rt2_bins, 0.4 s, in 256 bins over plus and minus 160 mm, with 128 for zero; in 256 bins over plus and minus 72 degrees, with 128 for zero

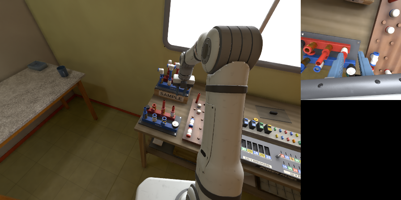R 616 24 180, -1 1 -100, -6 -100 -1, 29. Base. Camera 4 156 743, 69 5 -72, 8 -100 0

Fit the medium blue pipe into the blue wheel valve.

0 148 53 119 128 128 128 188 128 128 128
